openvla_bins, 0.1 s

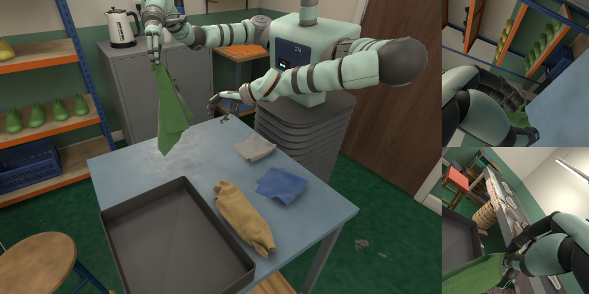R -176 -235 677, 1 97 26, -1 26 -97, 0, tips 13 43 103, 18 54 104, 4 33 102. L -10 -100 796, -46 76 46, 77 60 -22, 31, tips 13 -18 104, 18 -61 105, 4 -61 105. Base. Camera 576, -1 -80 -60

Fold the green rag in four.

128 128 128 128 128 128 0 128 128 128 128 128 128 128 128 128 128 126 129 115 130 135 97 128 128 128 128 128 128 128 128 128 128 128 128
